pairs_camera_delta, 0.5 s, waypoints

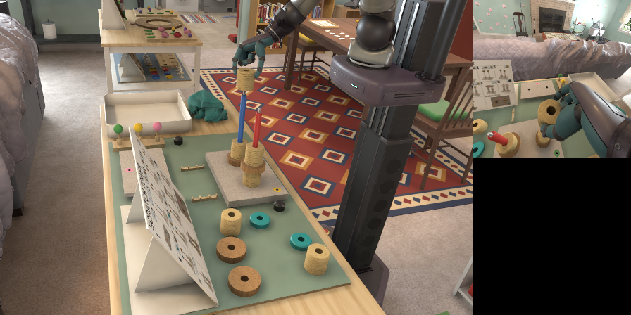R 30 -268 1247, -18 98 5, -97 -19 17, 34, tips 15 13 124, 15 79 126, 6 45 63, -10 42 56, -22 41 51. Base. Camera 773, 8 -86 -51

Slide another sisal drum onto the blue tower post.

position x=-11 y=+109 z=+62 rotation rx=+0.0 ry=+0.1 rz=+0.0 grip=-15 thumb thumb_x=+2 thumb_y=+14 thumb_z=-1 index index_x=+1 index_y=-13 index_z=-1 middle middle_x=+0 middle_y=+0 middle_z=+1 ring ring_x=+0 ring_y=+0 ring_z=+1 little little_x=+0 little_y=+0 little_z=+0 | base forward=+0 left=+0 turn_left=+0.0
